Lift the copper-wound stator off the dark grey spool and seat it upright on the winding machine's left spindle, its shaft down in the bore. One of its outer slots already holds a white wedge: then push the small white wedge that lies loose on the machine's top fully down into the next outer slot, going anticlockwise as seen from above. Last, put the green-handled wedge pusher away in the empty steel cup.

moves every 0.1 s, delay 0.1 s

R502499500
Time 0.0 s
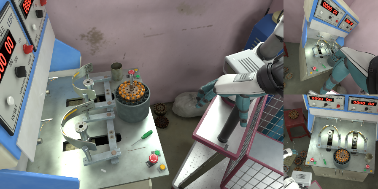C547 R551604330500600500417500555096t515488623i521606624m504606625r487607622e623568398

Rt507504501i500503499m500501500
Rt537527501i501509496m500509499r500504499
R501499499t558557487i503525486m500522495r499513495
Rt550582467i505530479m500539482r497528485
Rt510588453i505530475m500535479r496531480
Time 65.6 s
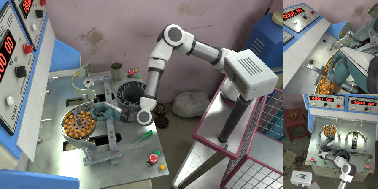C547 R444674379412500453453510588000t518539606i519550607m507544568r490541560e533625454

R501505499
R501506499
R500507499
R500499499m500500499
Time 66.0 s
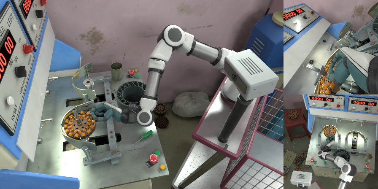C547 R445675379412500453453510588000t518539605i520550606m507544568r490541560e533626454

hold
hold
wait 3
R500498499
R500496499r500501499
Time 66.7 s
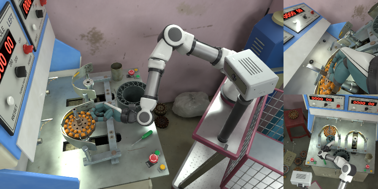C547 R445675379412500453453510588000t518539605i520550606m507544567r490541560e533625454

R499495499
R498495500
R499496500i501497499
R500497500t501504498i501496498m500500499r500500499
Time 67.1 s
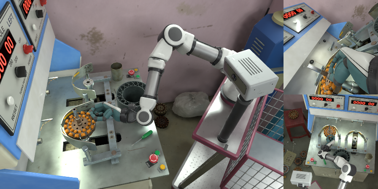C547 R444673379412500453453511588000t517539605i519550607m507544567r490542559e533625454

Rt501505498i501495498m500500498r500500498
Rt501506497i501495497m500500497r500501498
Rm500501498r500501498
R504499501t501504498i500497498m500501497r500501498
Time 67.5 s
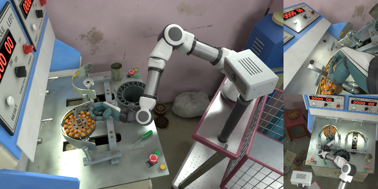C547 R444673379412500453453510588000t518539606i521549607m507544564r490543557e533624454

R507499503t500502500i498499500m500501500r500500499
R509498504i498500500m500499502r500499502
R509498504t500502499m500499504r500499503
Rr500499503
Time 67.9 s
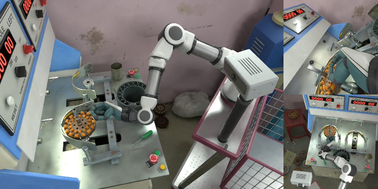C547 R447673381412500453453510588000t517539606i519551608m507544565r490542558e534623455

Rm500500502
Rr500499501
Rm500500501
Rr500500501
R500498499
R499498498
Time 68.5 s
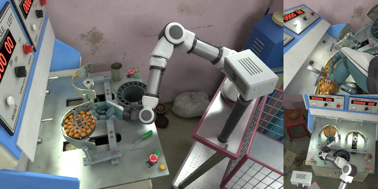C547 R447673381412500453453510588000t517539606i519551608m507544567r490541560e534623455

R498499497
R497499497501500500500
R496498497
R497498497
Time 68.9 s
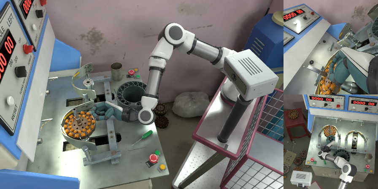C547 R445673380412501453453510588000t517539606i519551608m507544567r490541560e534624454

R498499497
R498500497
R499500498
R501501500
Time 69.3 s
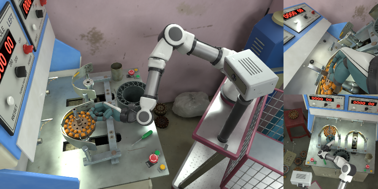C547 R444674379412501453453510588000t517539606i519551608m507544567r490541560e533625453

R501501500t500501499
R501501500
R501498500t500504498i501496498
Rt500506497i501494496m500500499r500500498
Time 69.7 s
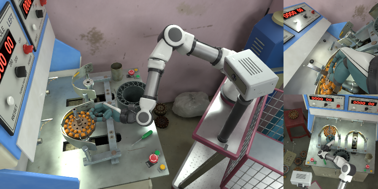C547 R444674379412501453453510588000t518539606i519551608m507544567r490541560e533625453

Rt500507497m500500497
Ri501495497r500501497
Rm500500497
Rm500501498r500501498
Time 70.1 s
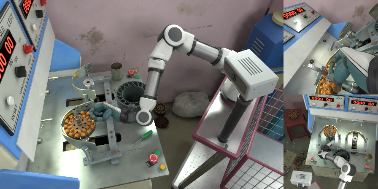C547 R444674379412501453453510588000t518540606i519550607m507544564r490542557e533625453

Rt500505497i501496497r500501498
R501499500t500501499i500499499
R502500500499500501500m500500502r500499501
R502501500i501500500m500499503r500499503
R502501500t500503499i501498499m500499504r500499504
